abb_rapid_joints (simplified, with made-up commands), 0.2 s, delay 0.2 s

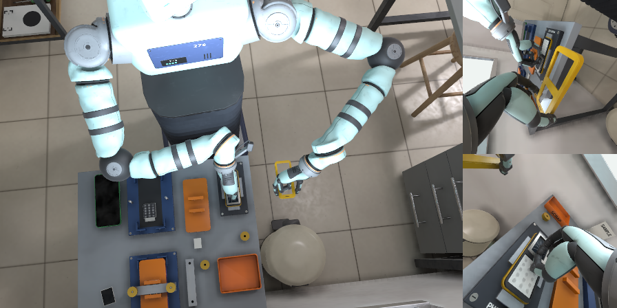R joints 67 16 -75 102 65 -122 139, 427 58 23, 0 0 -100, 100 -8 0, 0, tips 15 33 91, 16 46 92, 6 36 54. L joints 45 76 -52 115 102 -40 -56, 474 216 74, 49 -4 -87, 7 100 0, 28, tips 13 -12 104, 13 -68 105, 5 -38 52. Torso joints 232. Camera 621 18 1179, -25 5 -97, 18 98 0
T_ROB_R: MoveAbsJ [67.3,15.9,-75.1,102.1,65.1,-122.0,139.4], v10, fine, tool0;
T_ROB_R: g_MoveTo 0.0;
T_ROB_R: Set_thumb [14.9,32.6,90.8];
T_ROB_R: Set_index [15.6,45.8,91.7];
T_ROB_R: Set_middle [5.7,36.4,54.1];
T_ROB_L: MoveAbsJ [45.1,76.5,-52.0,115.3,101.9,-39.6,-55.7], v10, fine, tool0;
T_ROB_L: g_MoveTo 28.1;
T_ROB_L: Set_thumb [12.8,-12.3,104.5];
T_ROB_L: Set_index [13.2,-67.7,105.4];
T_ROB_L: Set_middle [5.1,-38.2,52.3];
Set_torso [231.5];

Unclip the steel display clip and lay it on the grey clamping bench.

T_ROB_R: MoveAbsJ [67.7,16.1,-74.3,102.6,66.3,-123.1,139.7], v20, fine, tool0;
T_ROB_R: Set_thumb [17.8,49.5,78.3];
T_ROB_R: Set_index [19.6,30.7,79.7];
T_ROB_R: Set_middle [5.7,37.4,53.1];
T_ROB_L: MoveAbsJ [45.1,76.4,-52.0,115.2,101.9,-39.7,-55.8], v10, fine, tool0;
T_ROB_L: g_MoveTo 13.6;
T_ROB_L: Set_thumb [14.8,-35.0,99.5];
T_ROB_L: Set_index [15.1,-45.4,101.1];
T_ROB_L: Set_middle [5.1,-38.0,51.7];
